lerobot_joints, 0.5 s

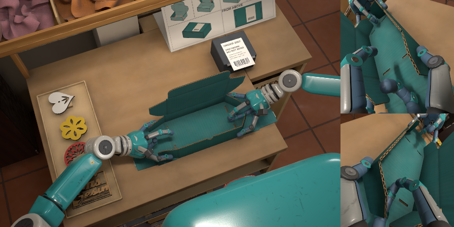R joints 46 56 -65 100 124 -40 17, 412 -115 33, -3 85 -52, 100 3 -1, 126, tips 0 -61 122, 5 0 122, 0 80 119, -3 0 123. L joints 38 55 -55 104 -69 42 -153, 409 120 33, 3 -84 -54, -100 -3 0, 110, tips 0 53 127, 53 0 123, 0 -70 123, 17 0 79. Torso joints 469. Base. Camera -56 225 1168, 43 -13 -89, -33 -94 -2
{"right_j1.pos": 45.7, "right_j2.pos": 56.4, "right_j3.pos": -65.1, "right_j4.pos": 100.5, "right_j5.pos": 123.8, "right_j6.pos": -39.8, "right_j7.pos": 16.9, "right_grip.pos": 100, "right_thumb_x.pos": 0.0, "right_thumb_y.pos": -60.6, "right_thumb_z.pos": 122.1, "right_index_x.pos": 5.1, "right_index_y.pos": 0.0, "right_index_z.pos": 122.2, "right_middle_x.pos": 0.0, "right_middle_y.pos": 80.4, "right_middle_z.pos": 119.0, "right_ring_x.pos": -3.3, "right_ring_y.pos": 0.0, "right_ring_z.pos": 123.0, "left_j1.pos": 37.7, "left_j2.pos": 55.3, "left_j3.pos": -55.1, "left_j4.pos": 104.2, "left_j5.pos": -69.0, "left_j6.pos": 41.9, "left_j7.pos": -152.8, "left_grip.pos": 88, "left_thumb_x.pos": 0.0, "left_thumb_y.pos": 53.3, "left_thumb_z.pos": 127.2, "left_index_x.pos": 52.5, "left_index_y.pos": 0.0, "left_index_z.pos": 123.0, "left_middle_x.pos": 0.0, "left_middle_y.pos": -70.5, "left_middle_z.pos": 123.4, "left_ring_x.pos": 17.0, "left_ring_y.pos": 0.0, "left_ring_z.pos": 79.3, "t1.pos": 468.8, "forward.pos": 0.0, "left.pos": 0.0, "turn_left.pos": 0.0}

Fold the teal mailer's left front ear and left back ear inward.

{"right_j1.pos": 45.7, "right_j2.pos": 56.2, "right_j3.pos": -65.2, "right_j4.pos": 100.3, "right_j5.pos": 123.7, "right_j6.pos": -40.1, "right_j7.pos": 16.5, "right_grip.pos": 90, "right_thumb_x.pos": -1.0, "right_thumb_y.pos": -45.6, "right_thumb_z.pos": 124.2, "right_index_x.pos": -8.8, "right_index_y.pos": 0.0, "right_index_z.pos": 113.3, "right_middle_x.pos": -1.0, "right_middle_y.pos": 61.2, "right_middle_z.pos": 127.0, "right_ring_x.pos": 10.7, "right_ring_y.pos": 5.0, "right_ring_z.pos": 114.0, "left_j1.pos": 37.8, "left_j2.pos": 55.3, "left_j3.pos": -55.2, "left_j4.pos": 104.2, "left_j5.pos": -69.3, "left_j6.pos": 41.5, "left_j7.pos": -152.3, "left_grip.pos": 47, "left_thumb_x.pos": 0.0, "left_thumb_y.pos": 34.0, "left_thumb_z.pos": 120.4, "left_index_x.pos": 52.8, "left_index_y.pos": 0.0, "left_index_z.pos": 123.0, "left_middle_x.pos": 0.0, "left_middle_y.pos": -46.0, "left_middle_z.pos": 127.4, "left_ring_x.pos": 17.3, "left_ring_y.pos": 0.0, "left_ring_z.pos": 79.4, "t1.pos": 468.7, "forward.pos": 0.0, "left.pos": 0.0, "turn_left.pos": 0.0}
